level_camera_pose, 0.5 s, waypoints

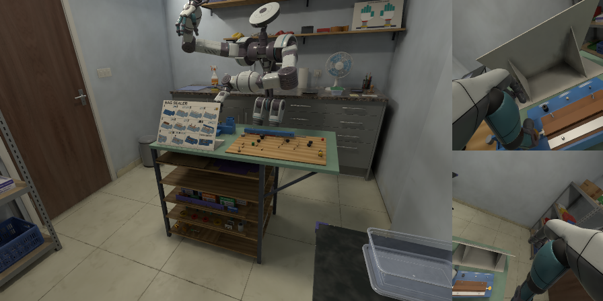R -243 -99 1714, 0 100 0, -62 0 -78, 119, tips 21 -14 152, 30 130 154, 6 130 155. L -77 435 1601, -14 99 -8, 29 12 95, 23, tips 24 -28 133, 26 -88 135, 9 -54 93. Base. Camera 1395, -2 41 91, 100 4 0
R439475679500600500438500422119t500500500i500500500m500500500 L481609650486599492529512595023t500500500i500500500m500500500 B500500500

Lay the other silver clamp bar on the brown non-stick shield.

R439475679500600500437500422119 L529614637492600495532508595023
